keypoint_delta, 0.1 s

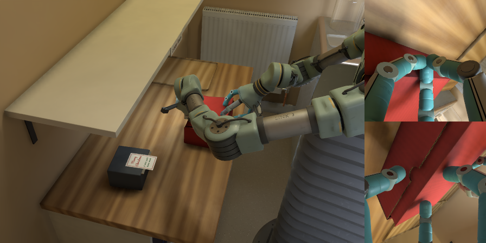R 176 786 1010, -61 78 17, -75 -63 21, 55, tips 0 -36 147, 30 16 146, -31 18 147. L 27 808 1050, 2 81 58, -81 -33 49, 0, tips 0 9 146, 6 -3 146, -8 -2 146. Base. Camera 886, 0 64 77, 100 -1 0

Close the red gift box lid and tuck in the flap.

R500507496497497502504503502t500500500i500500501m500500500 L500501500500499500500499500t500498499i497501498m504499499 B500500500
